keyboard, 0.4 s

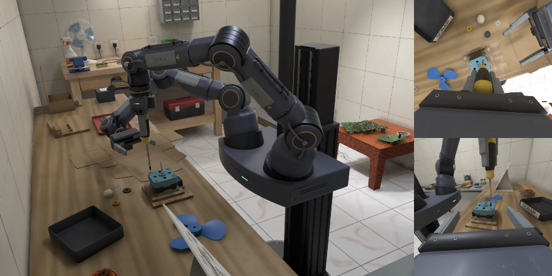R -278 509 1179, 65 7 -76, -76 0 -65, 110. L -225 402 1071, 0 100 0, 4 0 100, 29. Base. Camera 640, -2 38 92, 100 5 0

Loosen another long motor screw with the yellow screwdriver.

L> w1 e52 x29
